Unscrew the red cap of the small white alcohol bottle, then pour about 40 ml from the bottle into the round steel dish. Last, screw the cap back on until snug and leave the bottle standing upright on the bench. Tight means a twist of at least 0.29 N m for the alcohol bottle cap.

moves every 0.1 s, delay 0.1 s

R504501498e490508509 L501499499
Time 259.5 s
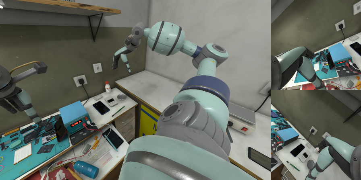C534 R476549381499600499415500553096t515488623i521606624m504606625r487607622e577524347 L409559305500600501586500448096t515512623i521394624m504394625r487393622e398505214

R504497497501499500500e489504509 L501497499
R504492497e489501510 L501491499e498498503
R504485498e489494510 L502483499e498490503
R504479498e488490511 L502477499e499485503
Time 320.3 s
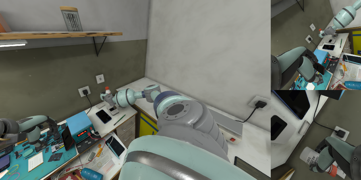C534 R432629426508526596402517504040t515516624i520573626m503571625r488568622e526577358 L412588301500600500518500402045t515483624i524424625m506423625r490460566e387523200

R499530521500505500500
R501530511
R502525504
R502515499
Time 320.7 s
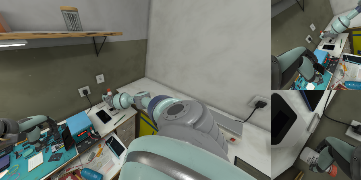C534 R431644438517526595402517512040t515516624i520573626m503571625r488568622e512585352 L412588301500600500518500402045t515483624i524424625m506423625r490460566e387523200

R502506497501500500500
R502501497
R503498497500500500500
hold
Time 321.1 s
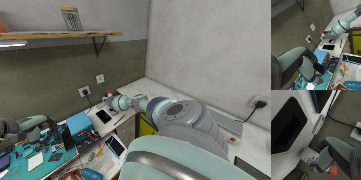C534 R430648438517526595402517513040t515516624i520573626m503571625r488568622e508587349 L412588301500600500518500402045t515483624i524424625m506423625r490460566e387523200

hold
hold
R502498498
R502499497
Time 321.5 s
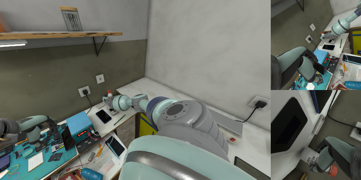C534 R431648438517526595402517512040t515516624i520573626m503571625r488568622e509587349 L412588301500600500518500402045t515483624i524424625m506423625r490460566e387523200

R502500497
R503500497
R503500497
R502500497
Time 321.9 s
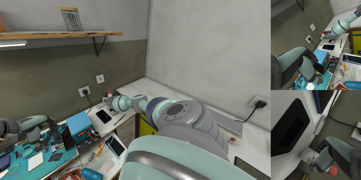C534 R431649438517526595402517512040t515516624i520573626m503571625r488568622e508588349 L412588301500600500518500402045t515483624i524424625m506423625r490460566e387523200

R502500497
R502500496
R503496497
R503496497
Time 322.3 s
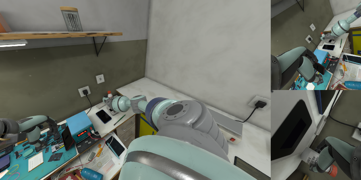C534 R430650438517525595402517512040t515516625i520572626m503570625r488568622e506589348 L412588301500600500518500402045t515483624i524424625m506423625r490460566e387524200

hold
R502497497
hold
hold
